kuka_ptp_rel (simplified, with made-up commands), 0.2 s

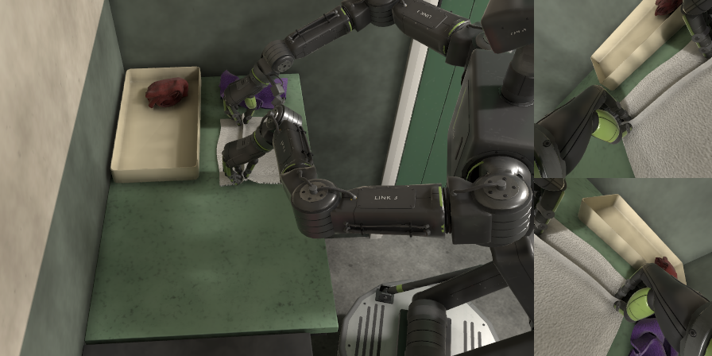R joints 89 42 -110 76 79 -33 22, 627 -231 876, 3 0 -100, 93 37 2, 1, tips 15 31 124, 21 46 124, 3 46 124, -12 46 122, -28 49 109. L joints 76 5 -92 74 39 -77 85, 578 -41 876, 3 1 -100, -99 -14 -3, 0, tips 15 -31 124, 21 -45 124, 4 -46 123, -12 -47 122, -28 -49 109. Torso joints 426. Base. Camera 292 931 1959, 15 -66 -74, -98 -22 0

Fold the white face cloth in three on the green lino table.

R: PTP_REL {A1 0.48, A2 0.81, A3 0.02, A4 1.29, A5 -0.75, A6 -0.15, A7 0.79}
R: GRIP(0.0)
R: SET_thumb({thumb_x 0.4, thumb_y 1.6, thumb_z -0.6})
R: SET_index({index_x 0.2, index_y -1.1, index_z -1.1})
R: SET_middle({middle_x 0.1, middle_y -1.7, middle_z -0.6})
L: PTP_REL {A1 0.30, A2 0.12, A3 0.07, A4 0.95, A5 -0.04, A6 -0.85, A7 0.26}
L: GRIP(0.5)
L: SET_middle({middle_x 0.4, middle_y 1.4, middle_z 0.4})
